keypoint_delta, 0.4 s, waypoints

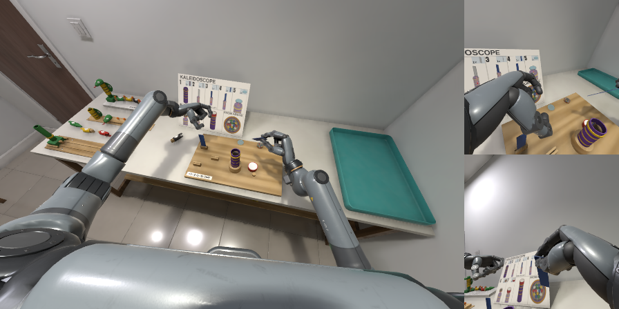R 128 457 407, -77 23 60, 34 -65 68, 0, tips 17 41 123, 24 54 124, 6 53 124, -13 42 57. L -113 481 530, 66 70 -27, -43 6 -90, 26, tips 17 -17 108, 27 -75 109, 6 -44 75, -13 -40 67. Base. Head 5 54. Camera 706, 0 81 59, 100 0 0

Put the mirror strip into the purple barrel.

R426460481554532540566540538t502519492i499491496m500491496r500499501 L386573501545474533528465548t500500500i500500500m500500500r500500500 B500500500
